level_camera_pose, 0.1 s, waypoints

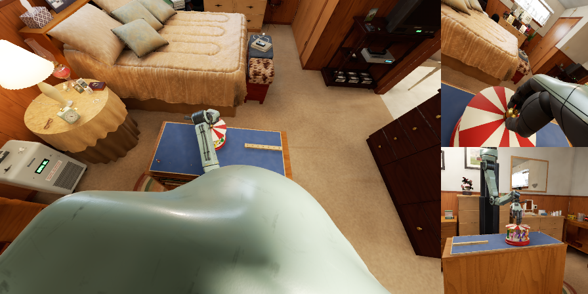R -60 775 594, 1 100 6, 37 -6 93, 18, tips 20 34 149, 31 71 150, 8 71 150, -13 52 68. Base. Head 21 62. Camera 1726, 0 88 48, 100 0 0
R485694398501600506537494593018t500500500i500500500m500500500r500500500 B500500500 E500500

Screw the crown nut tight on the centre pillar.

R485694398505600503583494555004t502515496i499492498m499494497r500499500 B501500500 E495500
